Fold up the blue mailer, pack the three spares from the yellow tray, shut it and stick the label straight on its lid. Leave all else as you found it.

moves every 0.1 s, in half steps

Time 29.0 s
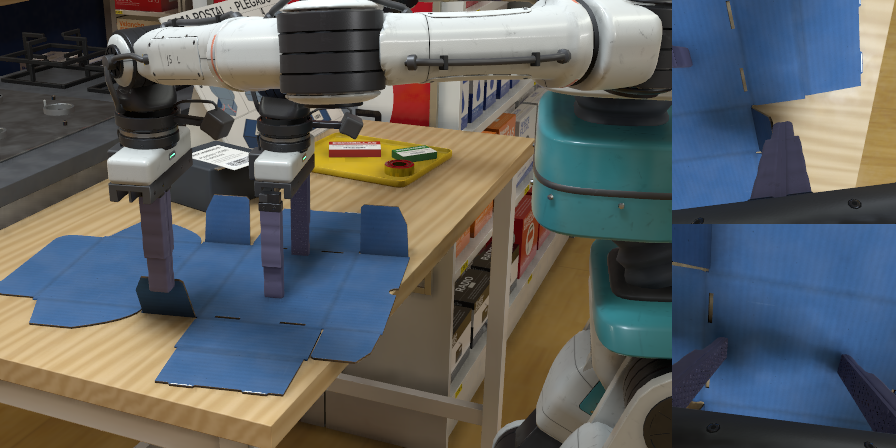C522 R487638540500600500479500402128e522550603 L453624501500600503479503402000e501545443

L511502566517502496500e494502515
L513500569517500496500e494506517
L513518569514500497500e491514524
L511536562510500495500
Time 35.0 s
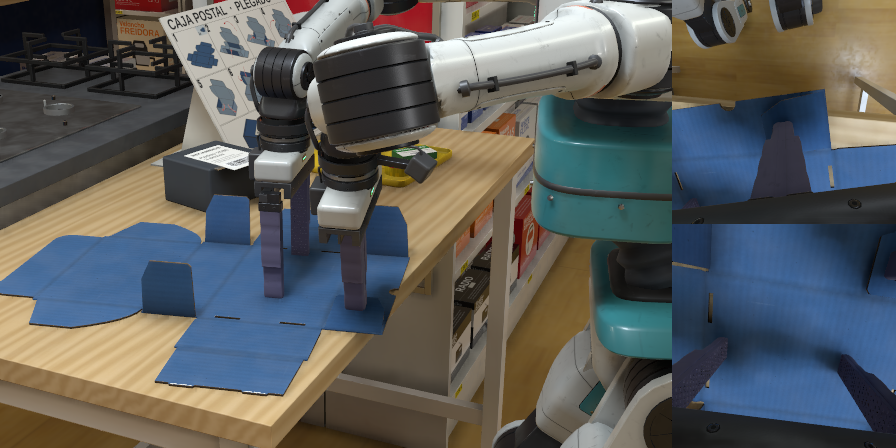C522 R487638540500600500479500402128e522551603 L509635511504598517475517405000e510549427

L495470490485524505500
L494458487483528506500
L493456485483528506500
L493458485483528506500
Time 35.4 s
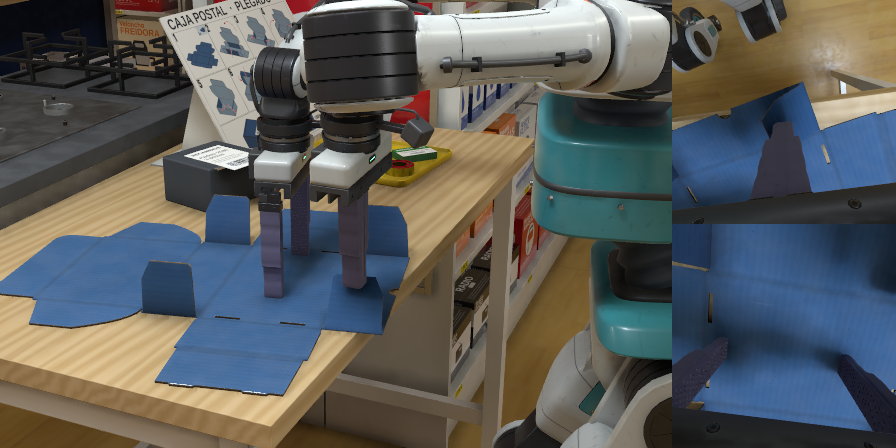C522 R487638540500600500479500402128e522551603 L508626508501600504456504410000e507544432

L493464485488532504500
L492468482495534502500e508474490
L491472479498534499500
L491476478498534499540
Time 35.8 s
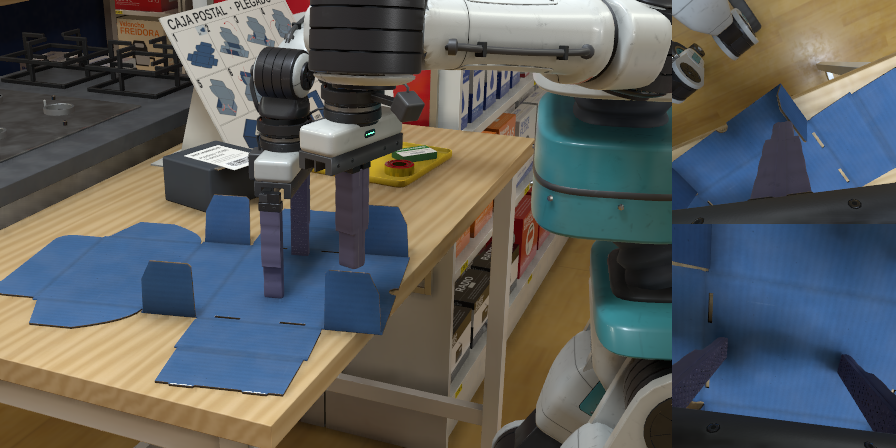C522 R487638540500600500479500402128e522551603 L507619504500600500434500425000e508538431

L491482479500534500540
L492484482501534498540
L495490485499534497540
L495496490498534499540
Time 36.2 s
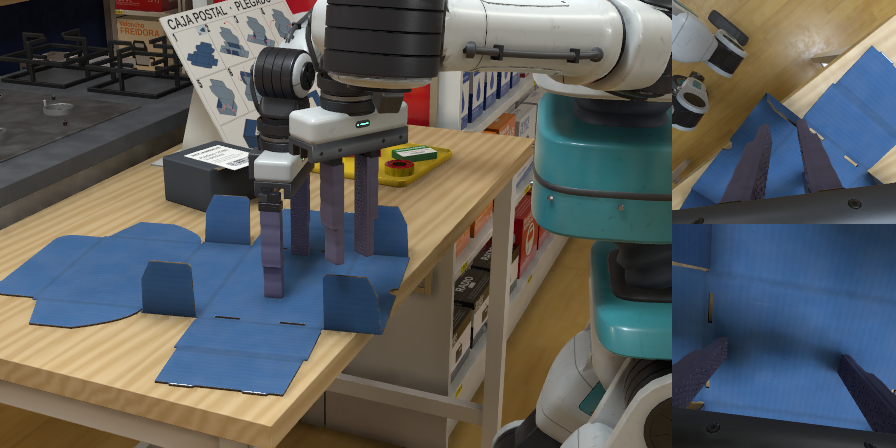C522 R487638540500600500479500402128e522551603 L507615501500600500417500445041e511537427

L496500494500534500540
L495500496500534500538
L495502496500534500500
L495504496500534500500e503496497
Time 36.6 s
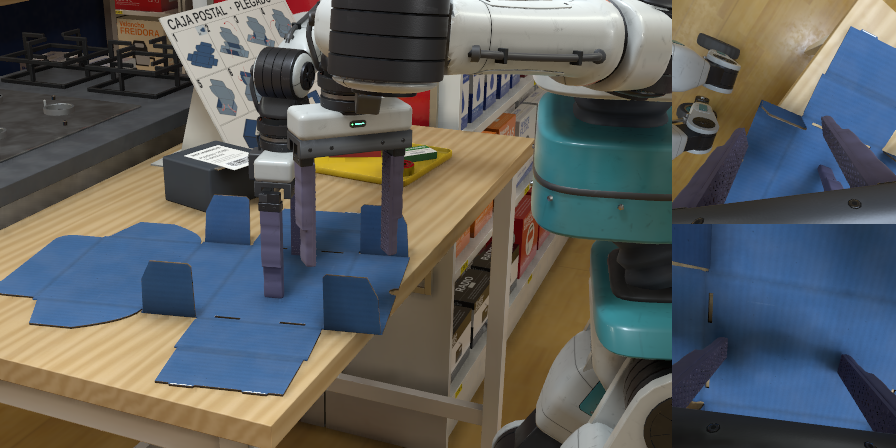C522 R487638540500600500479500402128e522551603 L506615500499600500405499469086e512538425

L497506497501534498500
L496506499499534497500
L496506499498534499500
L496506499500534500500
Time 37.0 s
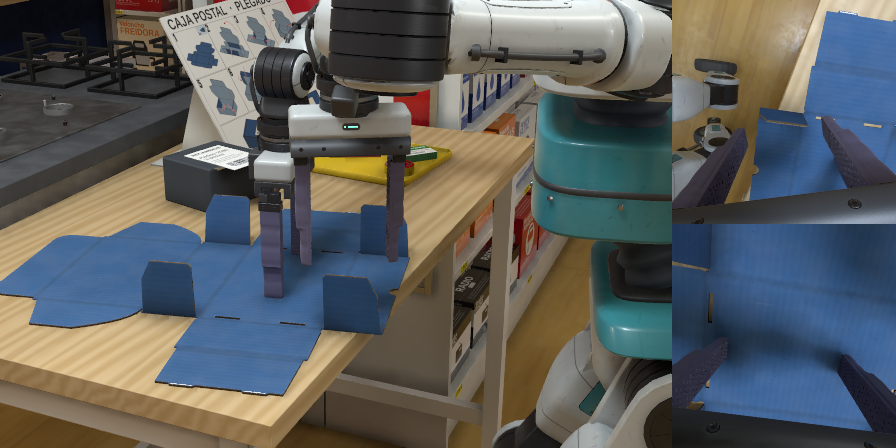C522 R487638540500600500479500402128e522551603 L506615499500600500400500492086e512538425

L496506499500534500500
L496506499500532500500
L496506499500526500500
L496506499500520500500
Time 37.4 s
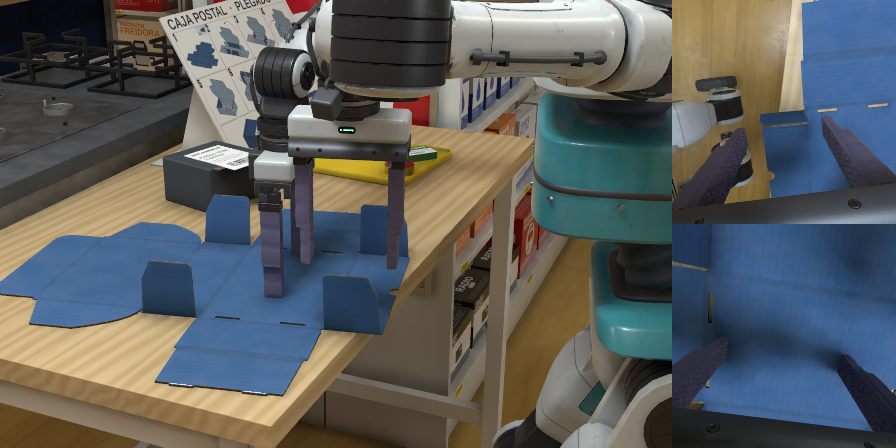C522 R487638540500600500479500402128e522551603 L507616499499600500402499518086e512539425

L496504499501512498500
hold
L496502500
hold
L496510500
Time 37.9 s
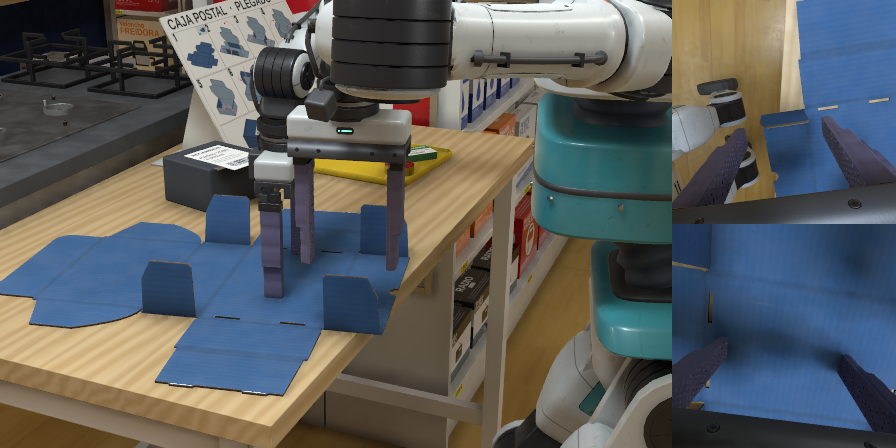C522 R487638540500600500479500402128e522551603 L507616499500600500402500521086e512539425

L492548499e495514502
L489582500e489530511
L485564501e491524512
L480524503
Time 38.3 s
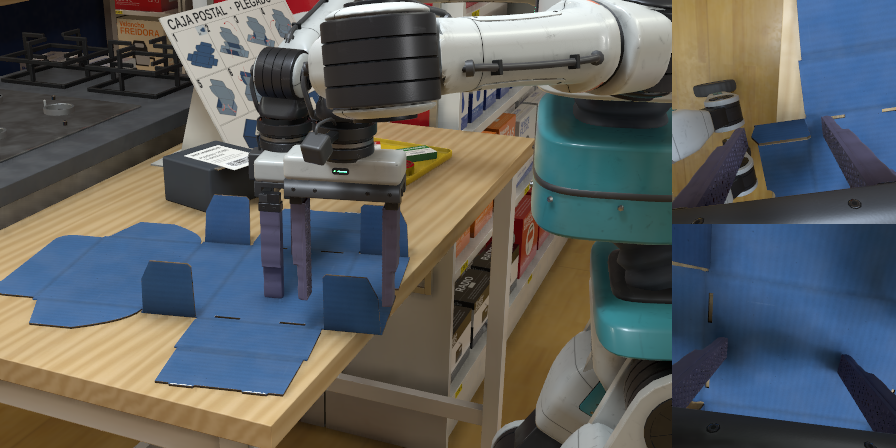C522 R487638540500600500479500402128e522551603 L505628499500600500402500521086e511544426

L480498503
L482486504
L474480505
L466476506
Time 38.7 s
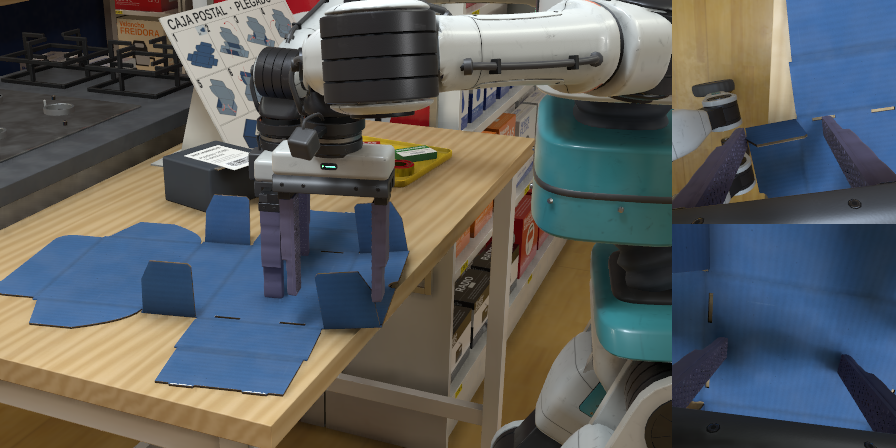C522 R487638540499600500479500402128e522551603 L502626500501600500402501521087e510542427

L459476508
L452478510
L446484512502498507500
L445488511502498511500
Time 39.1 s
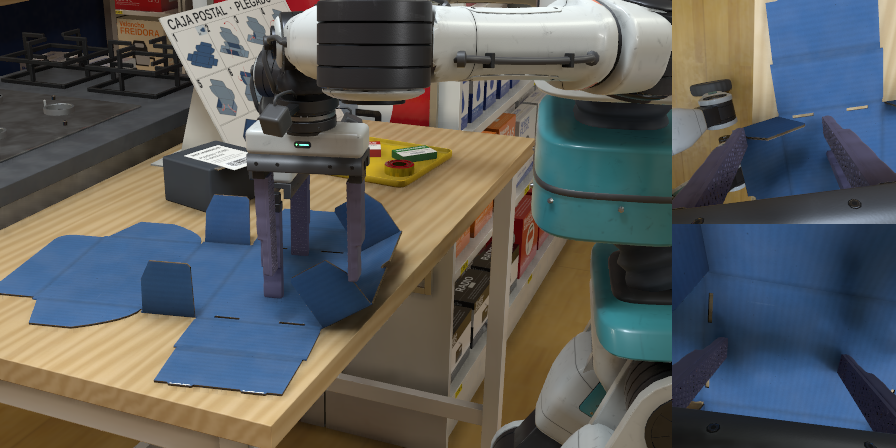C522 R486638540499600500479500402127e522551603 L495620501501600500402501521088e509540429

L443492510503500514500
L443496510503500516500
L443504510504500517500e498492506
L445510511504500517500e497500503
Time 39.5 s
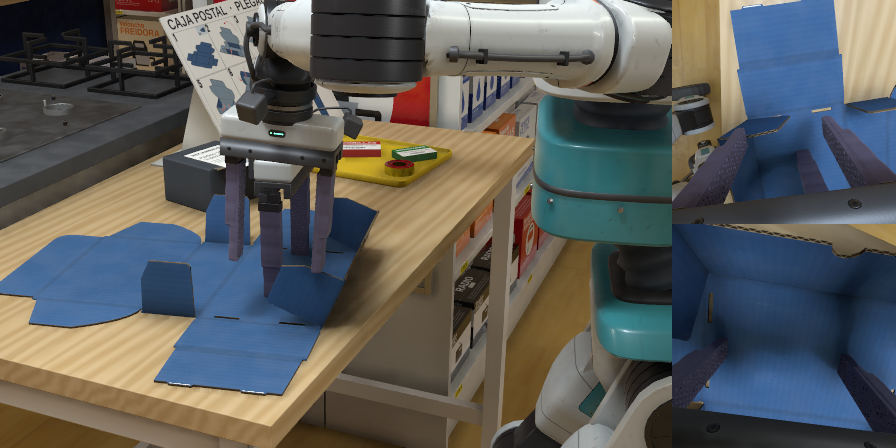C522 R486638540499600500479500402127e522551603 L484618504491600502403491521087e508539431

L450518509503500516500e495504507
L461518507503500514500e497508501
L494498500e505500491
L517476494501500503540
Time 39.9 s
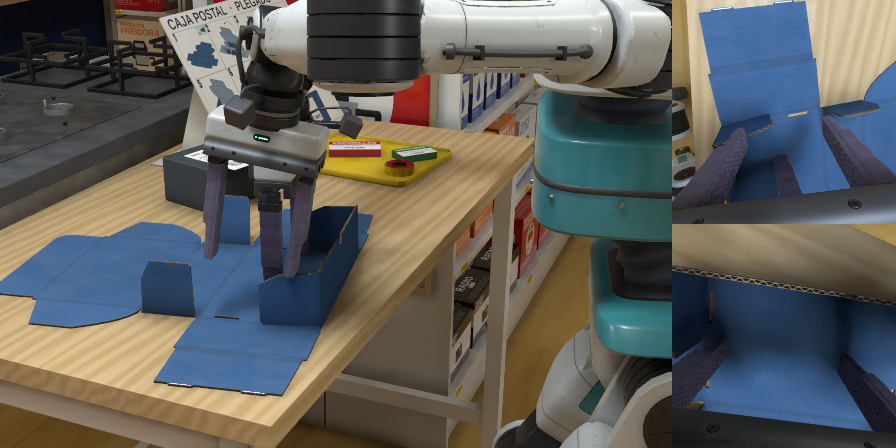C522 R486638540499600500479500402127e522550603 L478618505484599504404483521086e508539431

L506458496497500490540
L477452504494500481540
L441472514496500482540
L416498520499500487540
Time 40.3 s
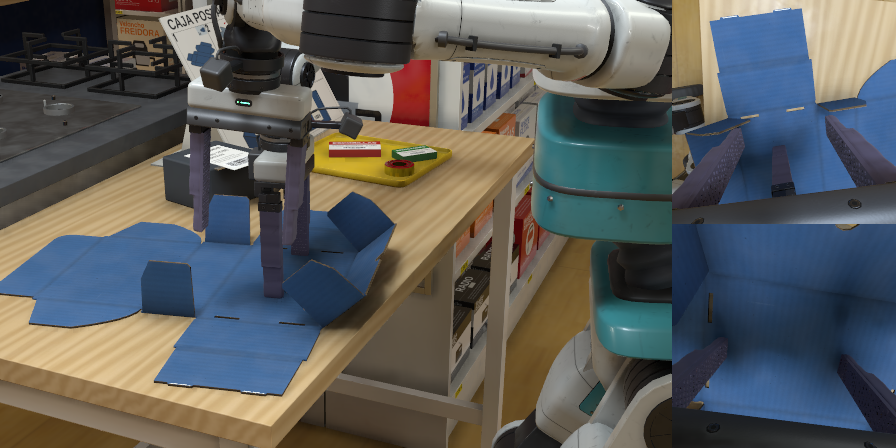C522 R486638540499600500479500402127e522551603 L474609506494600501402493521105e506536435

L409520519498500489523
L416532518498500493500e472514562
L444546513499500497500e481518544
L470550506e490522522
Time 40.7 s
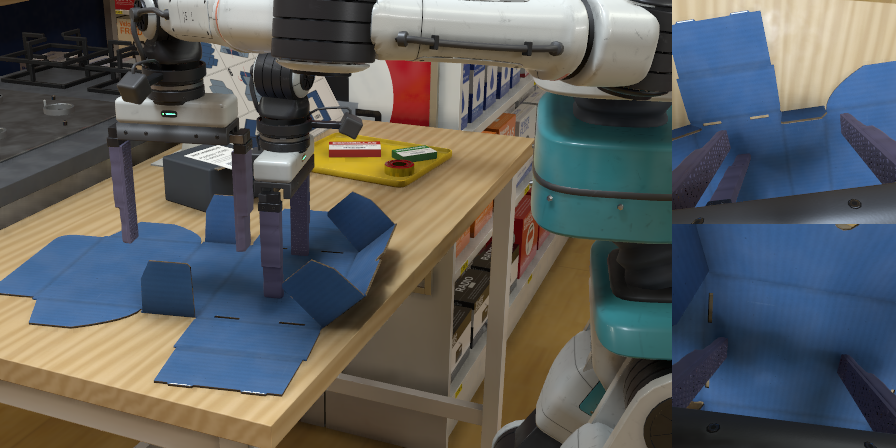C522 R486638540500600500479500402127e522551603 L458615509501600500402501521128e500540448

L487536501e499512504
hold
hold
hold
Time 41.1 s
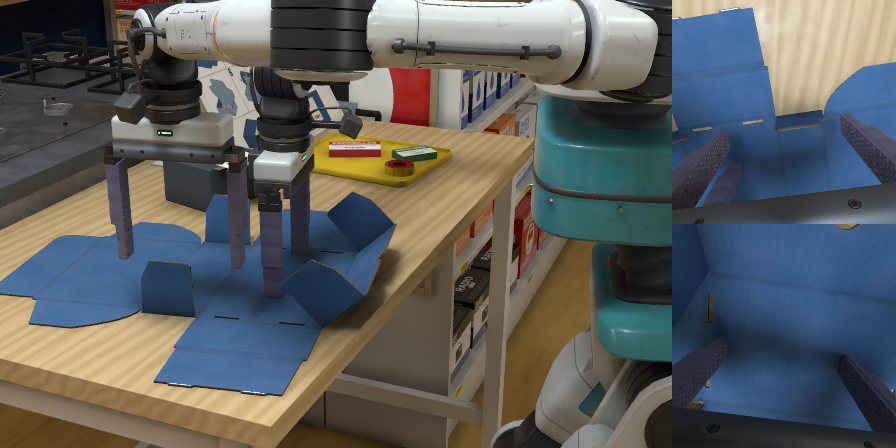C522 R486638540500600500479500402128e522551603 L457619509499600500402499521128e500541449

hold
hold
L498538499
L500566500
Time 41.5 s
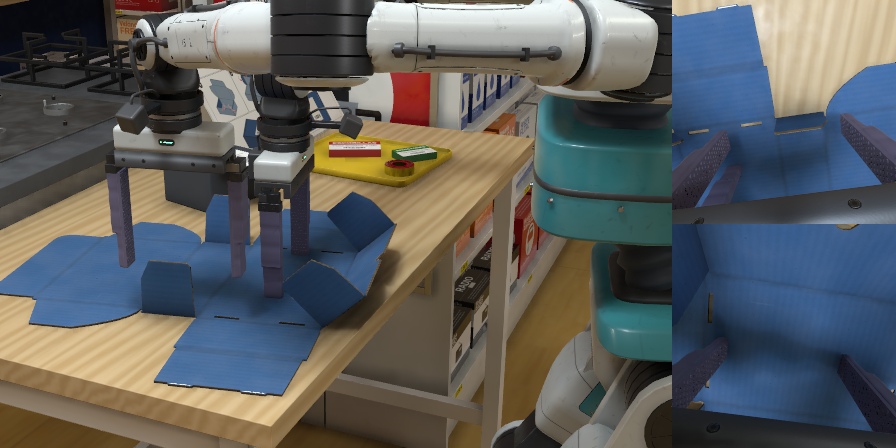C522 R486638540499600500479500402128e522551603 L457624509500600500402500521128e499543449

L505552498
L510520497
L512498496
L512488496
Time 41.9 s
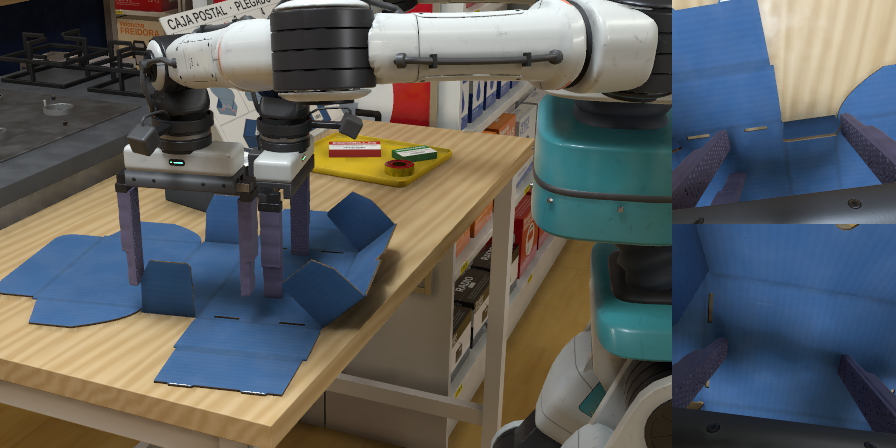C522 R486638540499600500479500402128e522551603 L460627509499600500402499521128e500545447

L517480496500500496500
L524476494497500490500
L529472492496500483500
L535474492496502477500
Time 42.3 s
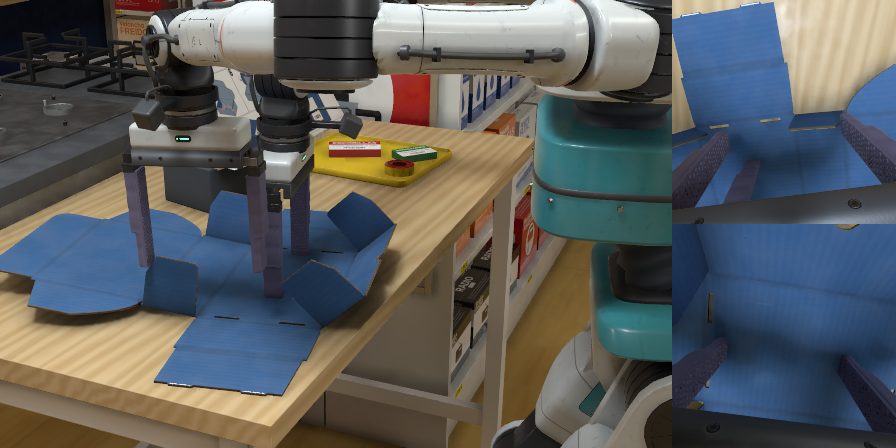C522 R486638540500600500479500402128e522551603 L464620508505600499402505521128e500542446

L540480490493502472500
L543486488493500472500e494494515
L545494487495500479500e500494500
L547504488495500485500e504498491
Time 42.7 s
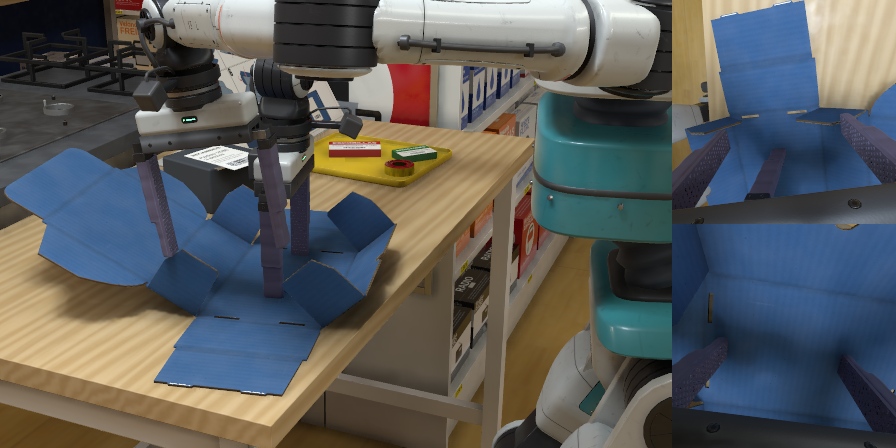C522 R486638540499600500479500402128e522550603 L472614506516599497403516521128e500540446

L548510486496500488500
L548518486
L545524487
L541530488499500491500
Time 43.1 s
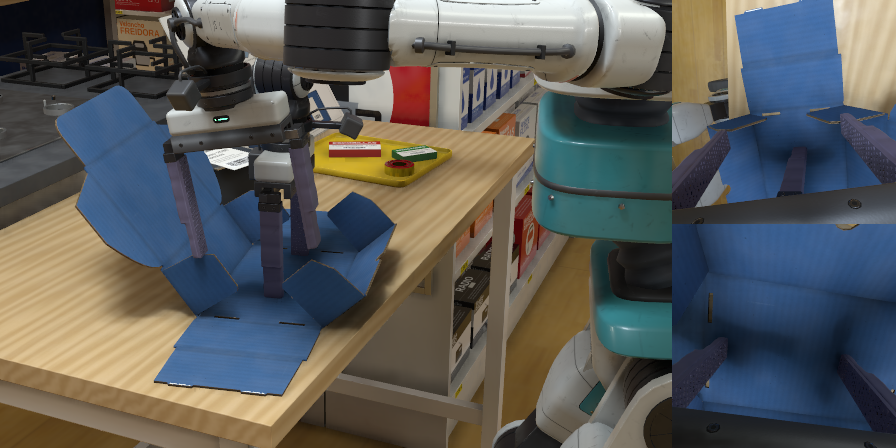C522 R486638540499600500479500402128e522551603 L481614505516599497403516520128e503540441

L538538489500500494500
L534542489500502496484
L514538490498502495500
L493532495497500492467
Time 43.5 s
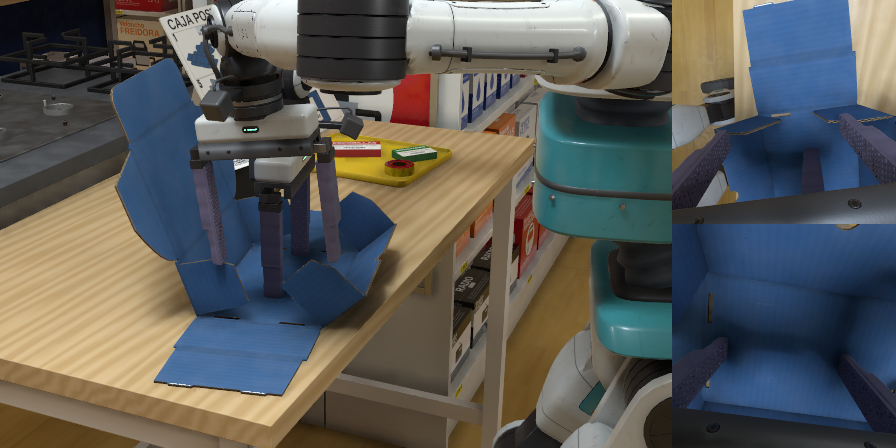C522 R486638540499600500479500402128e522551603 L485617504510599498403510521118e505540436

L482530497
L480524501498500489469
L480524501
R502538501 L482522502500500500487
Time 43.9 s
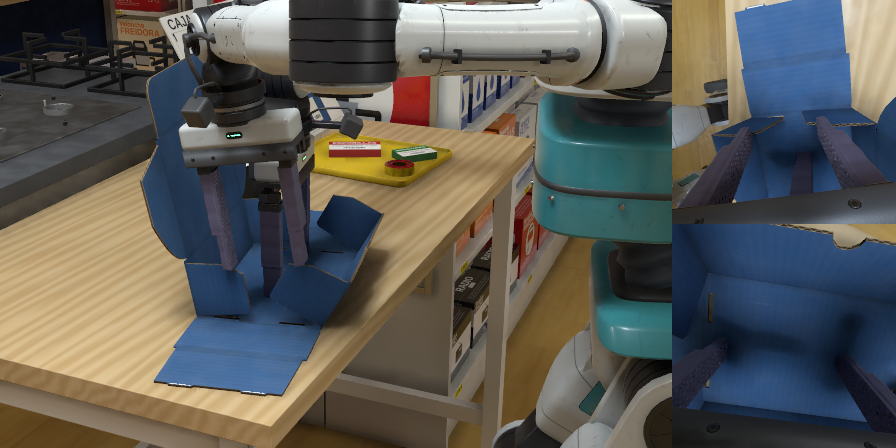C522 R486638540499600500479500402128e522551603 L482619504513599497403513521065e504542438

L480526503502500507500e499500502
L482524502503500510495
L483526500502500511500
L487526500502500511495
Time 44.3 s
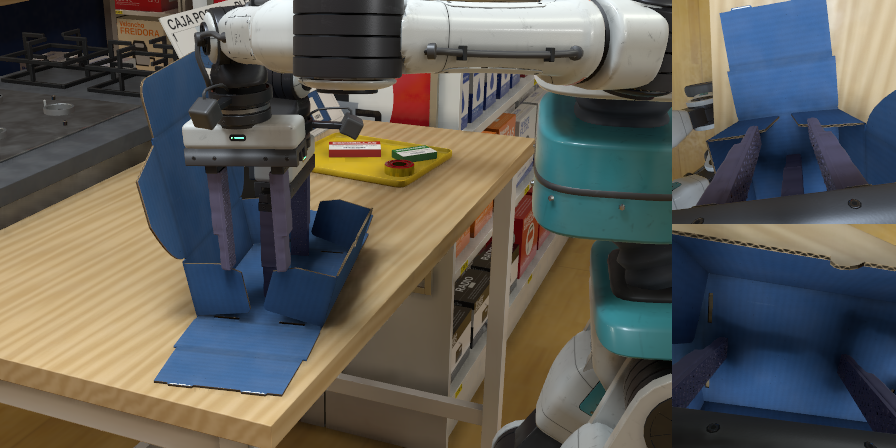C522 R486638540499600500479500402128e522551603 L479620504505600499402505521055e504541437

L491532501503500510500
R502532501 L494534500502502505489
R502506501 L498540499
R502474501 L498538499
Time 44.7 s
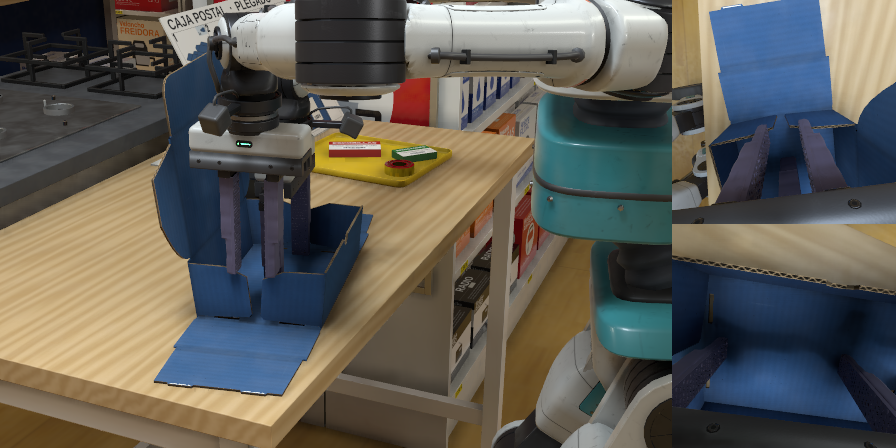C522 R487638540500600500479500402128e522551603 L478621505498600501402498521035e505541435

R500430500 L498538499
R497402503500500500460
R500406522501500498460e510440525 L498538499500500496500
R506424547501500498460
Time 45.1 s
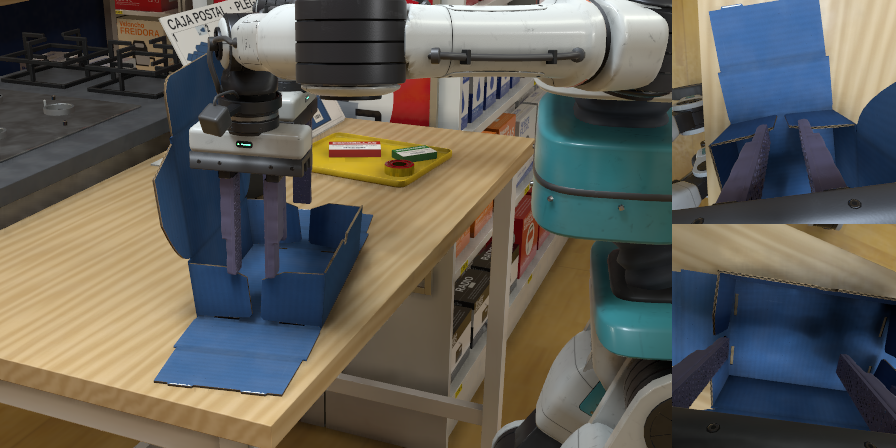C522 R488619542499600500479500402124e523540607 L478621505498600500402498521034e505541435

R512458575501500498460
R515490596501500498460
R517504607501500498460
R519506608501500498460
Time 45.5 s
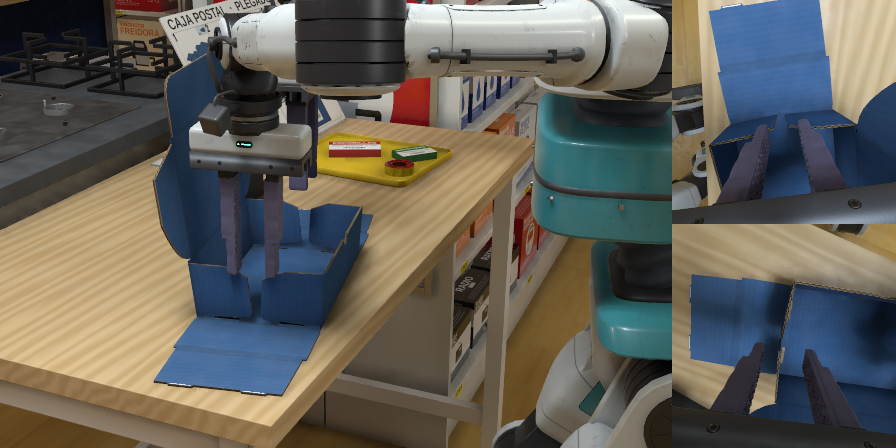C522 R492613565499600500479500402034e530537626 L478621505498600500402498521034e505541435

R517506607501500498460e556496585
R518508605501500498475e557496575
R518520601e557510569
R517536596e555520559
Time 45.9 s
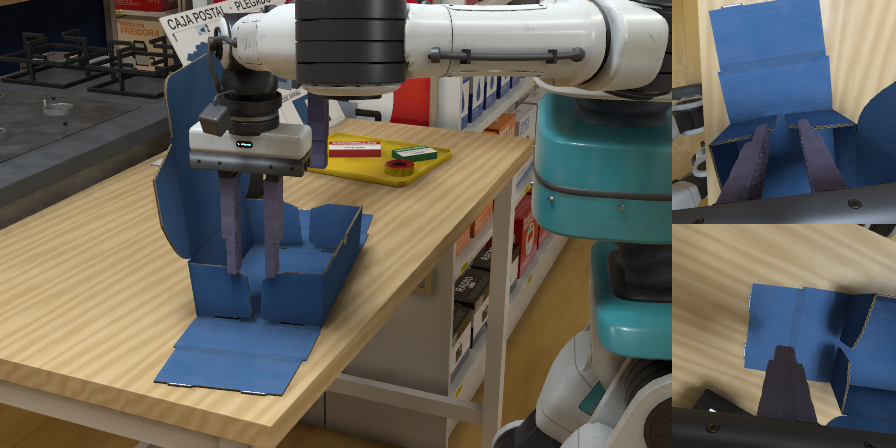C522 R496615585499600500479499402000e543538644 L478621505498600500402498521034e505541435

R513560584e548528548
R512576571e540530536
R507570556
R504552540501500498500
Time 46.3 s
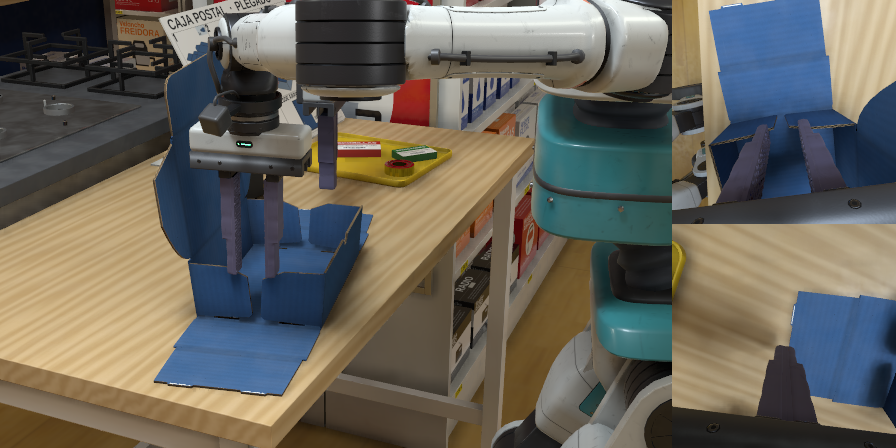C522 R500630602499600500479500402000e552544652 L479621505498600500402498521034e505542435

R500530522
R497512507
hold
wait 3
R496504499
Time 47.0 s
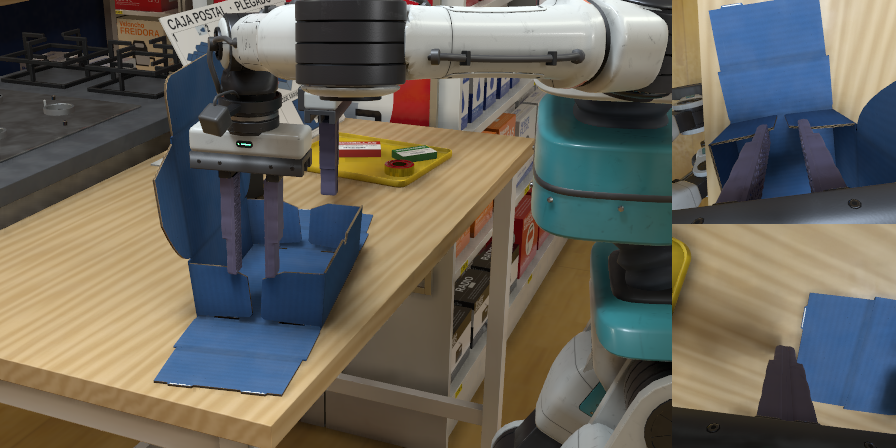C522 R500632604499600500479500402000e553546653 L479621505498600501402498521034e505542435

R494506498
hold
hold
hold
R499520497
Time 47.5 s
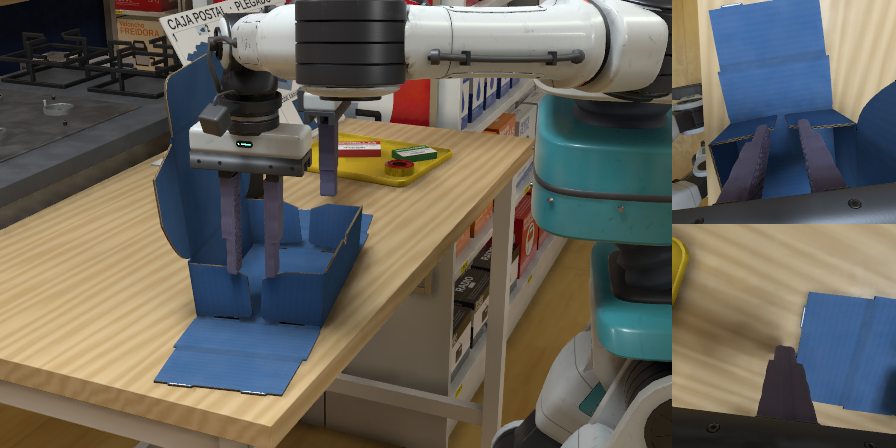C522 R500632604499600500479500402000e553546653 L479621505498600501402498521034e505542435

R502538494
R500534494501502498500
R496520494
R495512492
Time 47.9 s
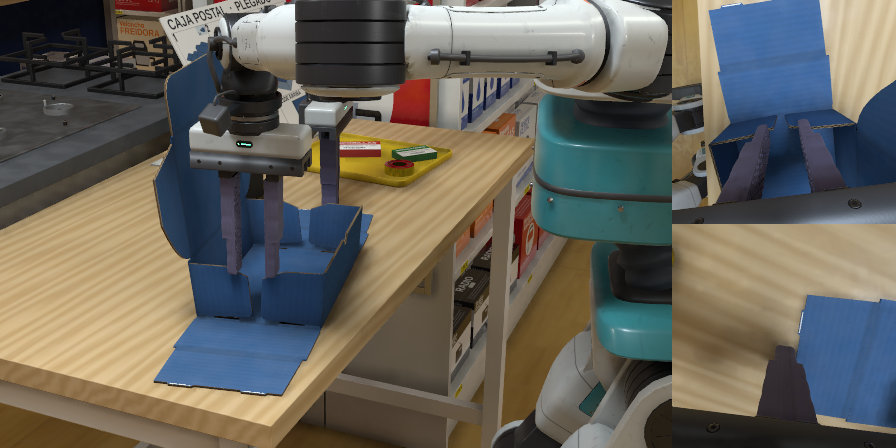C522 R500638603500600500478500402000e551549652 L479621505498600501402498521034e505542435

R495506490
R495502492
R495500496
R495494496
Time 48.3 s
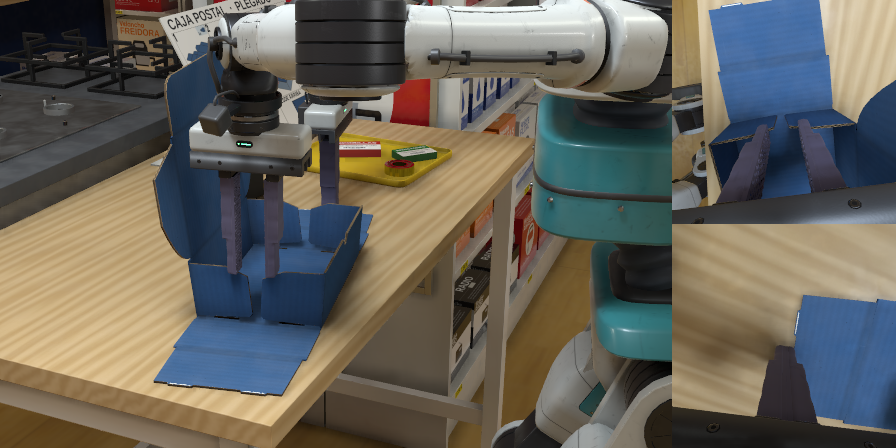C522 R500638602500600501478501402000e550549651 L479621505498600500402498521034e505542435

R496486494
R495476492
R494468487
R493462480
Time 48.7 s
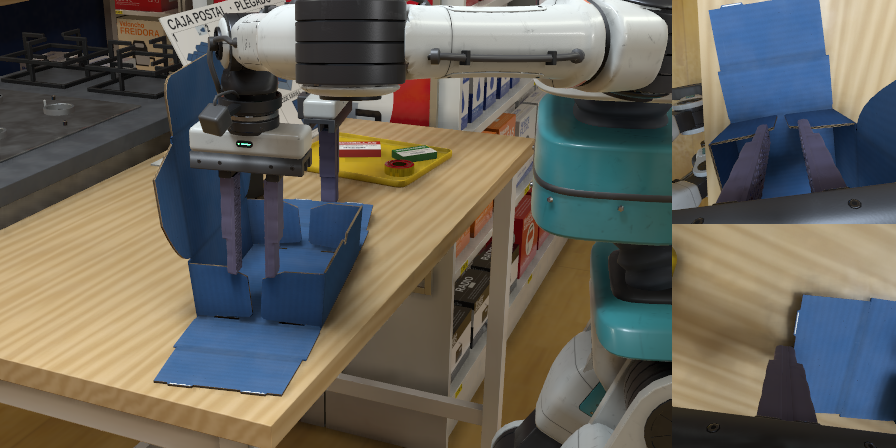C522 R500633601500600501478501402000e551547652 L479621505498600500402498521034e505542435

R490462475e492476493
R489464466
R488472459
R485490449
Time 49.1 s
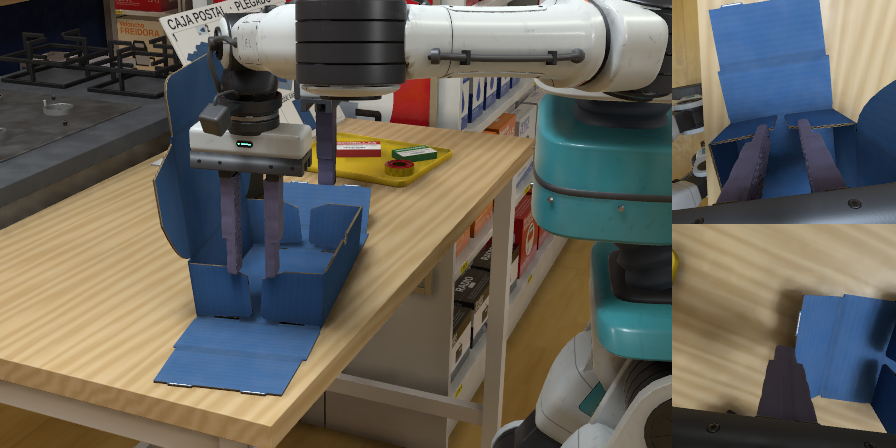C522 R499625596500600502478502402000e548542649 L479621505498600500402498521034e505542435

R482512440
R482538440
R486544458
R491514473497500501500
